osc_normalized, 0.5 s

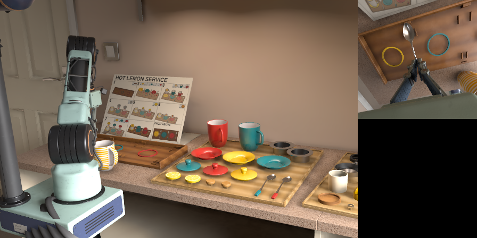R 522 376 873, 0 -1 -100, 0 -100 1, 5. Base. Camera -829 -866 1411, 82 50 -27, 50 -86 -6

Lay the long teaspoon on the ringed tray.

[-0.014, -0.007, -0.187, 0.000, 0.000, 0.000, 1.00, 0.000, 0.000, 0.000]
